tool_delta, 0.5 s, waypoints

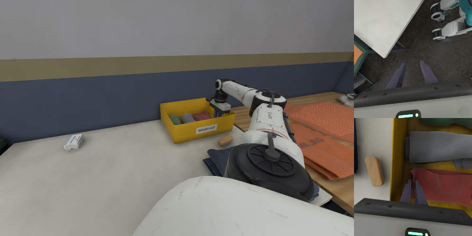R 236 432 682, 0 100 1, -33 -1 94, 11. L -398 239 -258, -10 98 15, 91 15 -40, 51. Base. Head -66 29. Camera 461, 0 48 88, 100 0 0

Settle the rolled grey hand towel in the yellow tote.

R500500490500499499512 L499500500 B500500500 E501500
